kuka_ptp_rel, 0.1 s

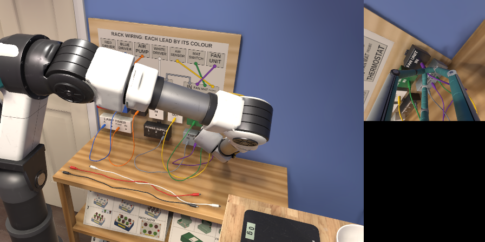R joints 28 76 -75 88 -63 -25 -32, 608 -486 948, 91 -3 -42, -42 2 -91, 0, tips 0 -2 197, 4 3 198, -3 3 200. Torso joints 514. Base. Camera -521 -507 1629, 86 12 -50, 17 -99 4

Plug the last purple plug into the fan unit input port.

PTP_REL {A1 1.62, A2 0.07, A3 -1.95, A4 -0.08, A5 -0.02, A6 -0.29, A7 0.49}
GRIP(50.8)
SET_thumb({thumb_x 0.0, thumb_y -1.7, thumb_z 0.9})
SET_index({index_x 1.3, index_y 0.3, index_z 1.3})
SET_middle({middle_x -1.8, middle_y 1.0, middle_z 1.5})
